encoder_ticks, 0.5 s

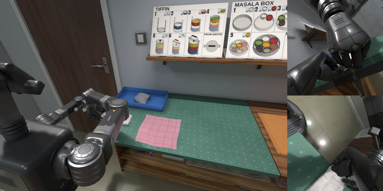R joints 87 -5 -91 63 77 -76 -34, 519 90 790, 25 -49 -84, -10 85 -52, 0, tips 13 40 124, 18 52 126, 3 50 125, -13 47 122, -27 49 110. L joints 57 18 -31 41 117 -77 -89, 603 90 791, 4 -69 -72, -14 71 -69, 0, tips 15 -40 124, 21 -55 126, 4 -53 125, -13 -48 121, -27 -50 109. Torso joints 219. Base. Camera -157 -491 1509, 79 28 -55, 29 -96 -7
3040,1990,1007,2760,2924,1188,1660,0,13,40,124,18,52,126,3,50,125,-13,47,122,-27,49,110,2692,2256,1691,2520,3376,1168,1031,0,15,-40,124,21,-55,126,4,-53,125,-13,-48,121,-27,-50,109,219,0,0,2048

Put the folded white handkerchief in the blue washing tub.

3029,2110,1122,2887,2976,1266,1661,0,17,64,114,19,35,119,4,44,122,-13,48,122,-27,49,110,2720,2309,1661,2647,3348,1200,1170,0,17,-64,114,19,-40,120,4,-47,123,-13,-48,121,-27,-49,109,218,0,0,2048
